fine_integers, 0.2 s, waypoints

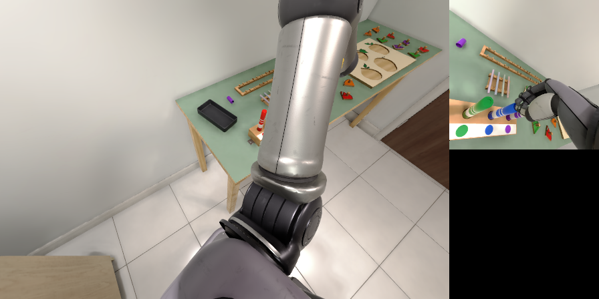R 231 -625 156, 3 -4 -100, 67 -74 5, 0, tips 13 37 102, 20 45 105, 5 45 104, -8 34 53. Base. Head -48 58. Camera 95 -54 580, 35 -39 -85, -75 -66 0
23081,-62499,15605,28905,11105,289,0,1295,3707,10246,1973,4548,10455,511,4451,10373,-825,3376,5315,0,0,0,-8456,10177

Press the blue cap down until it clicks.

23125,-62490,14456,28907,11105,295,295,1219,3125,10445,1944,4735,10547,499,4676,10509,-827,3378,5550,-10,-5,0,-8445,10174
